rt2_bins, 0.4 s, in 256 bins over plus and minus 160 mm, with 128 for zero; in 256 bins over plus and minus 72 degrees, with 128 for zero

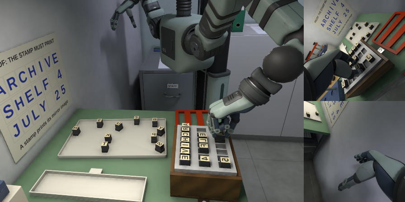R 282 -139 251, 0 0 -100, 100 0 0, 81, tips 13 -10 103, 18 89 104, 3 90 105, -11 90 102. L 251 558 99, 1 1 -100, -87 49 0, 6, tips 14 -27 104, 13 -53 105, 5 -38 53, -9 -35 48. Base. Camera 547 906 425, -30 -83 -47, -93 37 -5

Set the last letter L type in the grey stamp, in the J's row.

0 128 128 128 128 128 128 0 128 128 128 128 128 128 128 128 128 128 128 128 128 128 124 128 128 128 255 129 116 121 130 140 122 128 128 128 128 128 128 128 128 128
